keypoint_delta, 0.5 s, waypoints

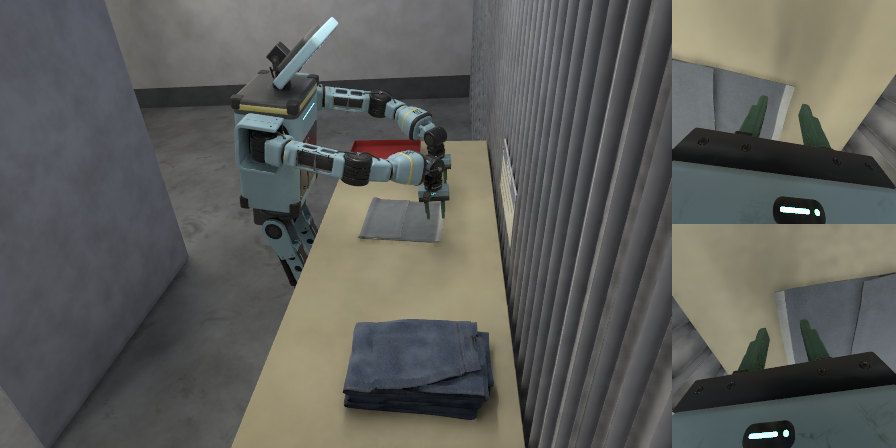R 275 1021 1590, 8 100 -2, -98 8 18, 44. L 330 1023 1844, 6 100 0, 97 -6 -21, 44. Base. Camera 1127, -6 54 84, 99 10 0

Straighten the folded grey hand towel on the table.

R501552484488504501489497507 L508552479489504499490498505
